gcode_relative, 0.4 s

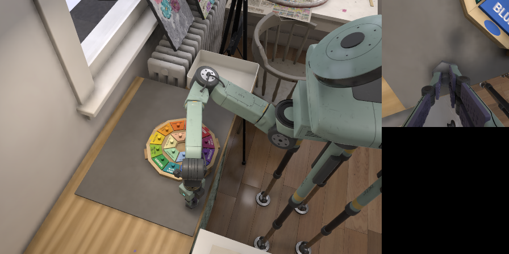R 545 269 43, 0 1 -100, -55 -83 -1, 13. Base. Camera 492 725 1172, 8 -57 -82, -99 -16 2

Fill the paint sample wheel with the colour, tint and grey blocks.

G91 G1 X0.5 Y-0.7 Z14.4 A0.0 B0.0 C0.0 S0.4
